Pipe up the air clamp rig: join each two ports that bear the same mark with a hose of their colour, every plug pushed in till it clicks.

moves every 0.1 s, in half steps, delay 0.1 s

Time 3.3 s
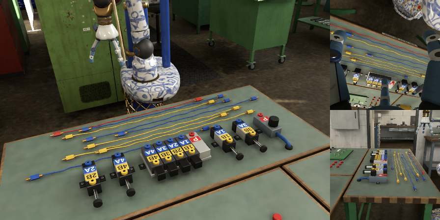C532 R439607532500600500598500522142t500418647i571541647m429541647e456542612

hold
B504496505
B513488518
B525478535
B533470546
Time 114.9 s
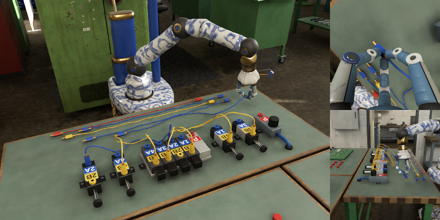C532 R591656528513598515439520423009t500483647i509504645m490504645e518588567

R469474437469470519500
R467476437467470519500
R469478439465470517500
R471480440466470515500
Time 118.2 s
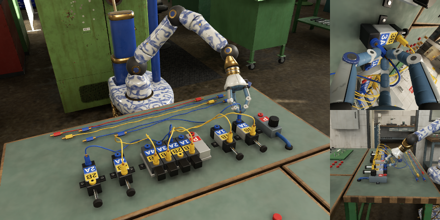C532 R571652490509573432509432428010t500483647i509505645m490506645e513578587

R499528504
R499532504i492494496m507495496
R499536504i492493496
R499534504
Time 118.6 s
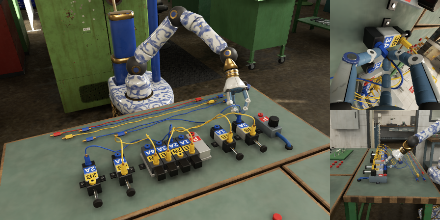C532 R571655491509572432508431428014t500483647i509510645m490511646e514579588

R500532500
Ri494490496
R499518494
R500506490
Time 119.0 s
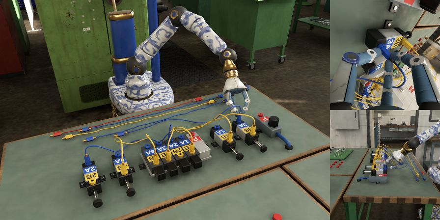C532 R571656492510572431508430429020t500483647i509516645m490516646e515579589

R501498488
R501492486
R500490490i493495497m507494497
R499490496i494499498m506498498
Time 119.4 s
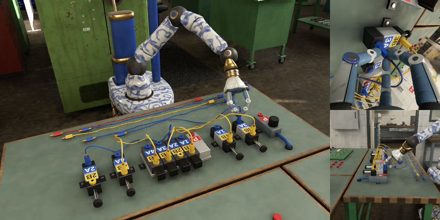C532 R572655490509573432509431428012t500483647i509508645m490508645e514579587

Ri494500498
Ri494499497m505499498
Rm505498498
hold
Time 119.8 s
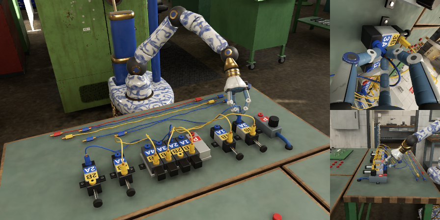C532 R571654489509573432509432427010t500483647i510504644m490504645e513578587

Rt500498500i507505502m493506502
R500498500i509507503m492507502
R500496500i509507503m491508502
R499496504i504503501m497502501
R498492510i499500500
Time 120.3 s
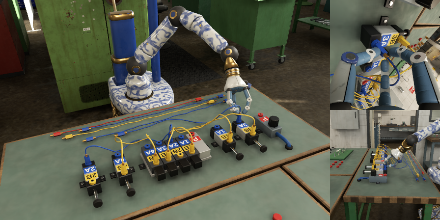C532 R572653489509573432509432427023t500481647i517510647m483510647e513578587

R498484516m502499499
R497478522
R494472525501498502500
R488470524504494507500
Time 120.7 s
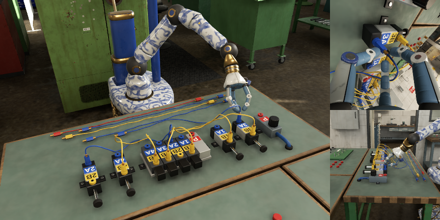C532 R571650492509573432509432427022t500481647i516510647m483510646e511576589

R482476514509486516500
R474486504513478524500
R463494500516474528500
R451496499517472533500
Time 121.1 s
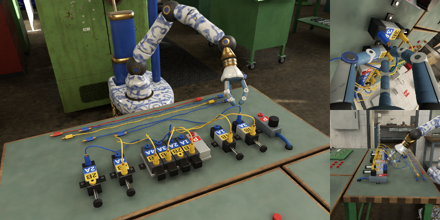C532 R568645496508578437523437425022t500481647i516510647m484510646e505572587

R439498498519470533500
R431500496519470533500
R421502496519472533500
R415504497519472533500
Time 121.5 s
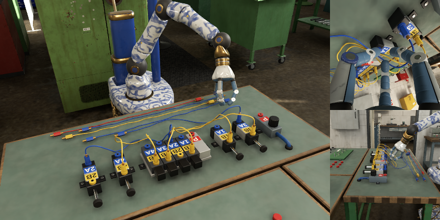C532 R555645496501586449552456427022t500481647i516510647m484510646e497568581

R409506495519470533500
R405508494519470533500
R399510495519472533500
R397512494519472533500
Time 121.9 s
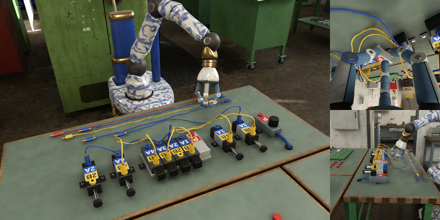C532 R536646495490591459575480437022t500481647i516510647m484510646e489565578

R395512494519470533500
R395514494519470533500
R395514494519472533500
R397516493517472533500
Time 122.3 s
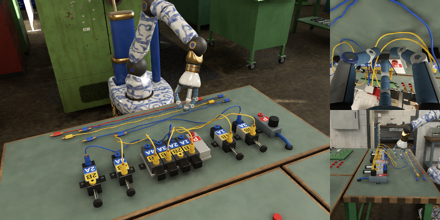C532 R513649494476592468589507455022t500481647i516510647m484510646e483563576

R401518493517470533500
R403518494519470533500
R407518493519472535500
R413518494517472535500e508504492
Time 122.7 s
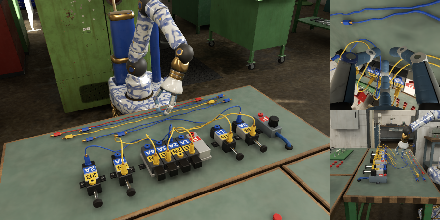C532 R491653493462588473592533478022t500481647i516510647m484510646e480562574

R423518495517470533500
R431518496517470533500
R439518496519470533500
R449516496517472533500
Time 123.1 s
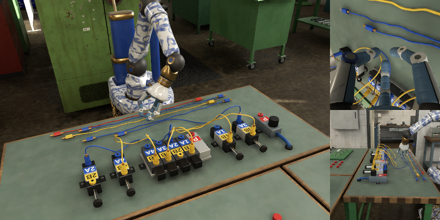C532 R473656492447581474583556503022t500481647i516510647m484510646e481563572

R464514496514476528500
R476512497511480523500
R484510496509486516500
R490508500506492510500
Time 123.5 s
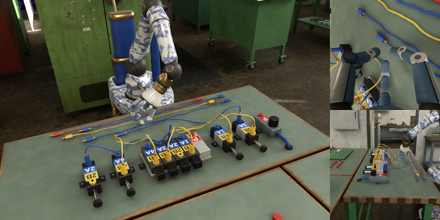C532 R465659491436572472568570524022t500481647i516510647m484510646e484564570

hold
R498502500500498500500
hold
R500500500
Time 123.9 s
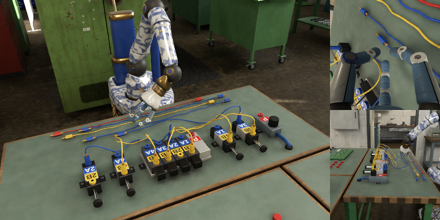C532 R463660490434570471564572529022t500481647i516510647m484510646e485565569

R498500500
R479508491
R461520481500502502500
R457532480
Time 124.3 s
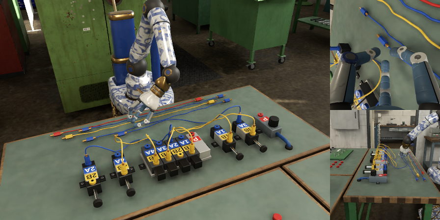C532 R460662489434570471564572528022t500481647i516510647m484510646e485565568

R465538484
R474534490
R483528494
R491520496
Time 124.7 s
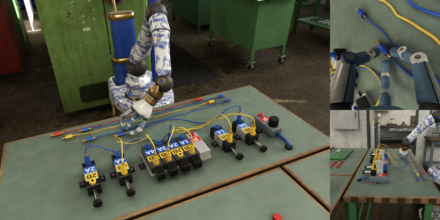C532 R453669486434569471563572528022t500481647i516510647m484510646e488568562

R497514497
R497510497m499501501
Ri501503501
Ri501505501
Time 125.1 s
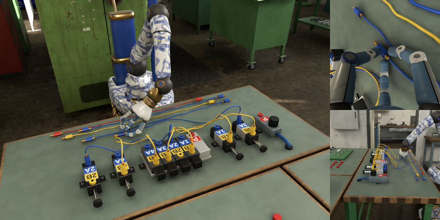C532 R453671486434569471563572528019t500481647i516506646m485506645e489570561

Ri501506501m498505502
Rt500502500i490498500m510497500
Ri484495494m514495495
Rt500501500i486496494
Rm509498495
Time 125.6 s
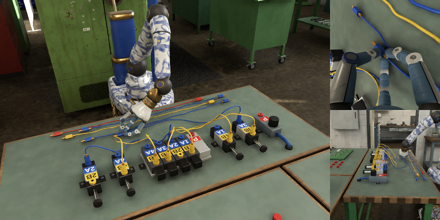C532 R452672485434569471563572528009t500483647i510502645m491503645e489570560

Ri491500496m509499496
R500500500
Rt500501500
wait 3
R500486500
R500472500500500498500
